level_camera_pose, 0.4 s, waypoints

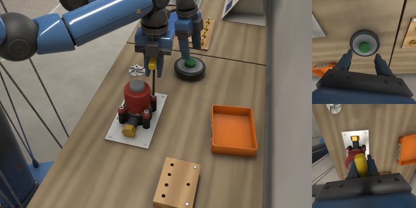R 2 551 703, 0 100 0, 99 0 -14, 22. L 129 617 900, 18 98 -12, 55 0 84, 66. Base. Camera 711, 1 70 72, 100 -2 0
R501638426500600500599500486022 L532654475518598488555500584066 B500500500

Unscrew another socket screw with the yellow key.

R501640426500600500595500469000
